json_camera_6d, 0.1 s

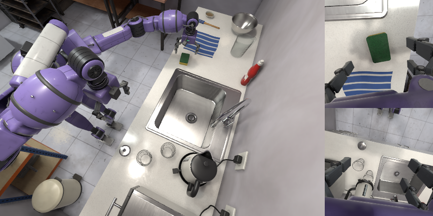R -203 -15 627, -1 41 91, 42 -83 38, 128. L 175 -414 1114, -1 41 91, -97 -23 10, 128. Camera 1844, 1 -41 -91
{"right": {"position": [-0.203, -0.015, 0.627], "rotation": [-0.909, -0.384, 0.162, 0.416, -0.826, 0.379], "gripper": 0.128}, "left": {"position": [0.175, -0.414, 1.114], "rotation": [-0.251, 0.881, -0.402, -0.968, -0.231, 0.098], "gripper": 0.128}}

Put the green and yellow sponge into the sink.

{"right": {"position": [-0.203, -0.015, 0.627], "rotation": [-0.909, -0.384, 0.162, 0.416, -0.826, 0.379], "gripper": 0.128}, "left": {"position": [0.174, -0.409, 1.125], "rotation": [-0.251, 0.880, -0.402, -0.968, -0.231, 0.099], "gripper": 0.088}}
